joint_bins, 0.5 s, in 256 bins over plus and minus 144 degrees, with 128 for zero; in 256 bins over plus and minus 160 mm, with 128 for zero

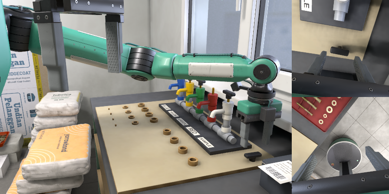R joints 107 23 -89 95 -73 96 -106, 557 -38 344, 0 0 -100, 0 -100 0, 110. L joints 68 32 -55 46 60 -93 137, 771 415 75, -1 0 -100, 77 63 0, 62. Torso joints 636. Base. Camera 760 -305 403, -40 87 -28, 91 41 -2

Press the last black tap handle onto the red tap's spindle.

128 128 128 128 128 128 128 255 128 127 128 127 128 129 128 143 128 128 128 128
